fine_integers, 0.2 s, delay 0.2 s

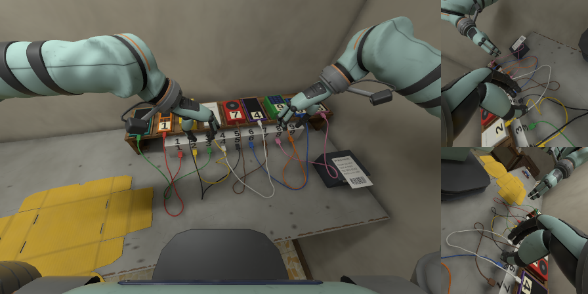R 404 -195 249, 1 0 -100, -11 99 0, 25, tips 13 20 104, 20 58 105, 5 58 105. L 357 46 254, 0 0 -100, -22 98 0, 25, tips 13 -21 104, 20 -58 105, 5 -58 105. Base. Head 0 48. Camera 119 -1 537, 59 0 -81, 0 -100 0
40428,-19461,24918,-1787,31291,-31,2536,1288,2029,10435,2018,5830,10505,528,5818,10521,35749,4587,25415,-3463,31181,36,2472,1273,-2057,10437,2034,-5794,10513,547,-5783,10487,0,0,0,-12,8390

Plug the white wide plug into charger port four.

40645,-19438,24833,-1805,31338,-27,2571,1324,1995,10429,2016,5832,10503,530,5800,10515,35973,4651,25265,-3449,31210,56,2452,1274,-2026,10439,2036,-5788,10515,549,-5777,10490,14,-2,-2,-11,8384
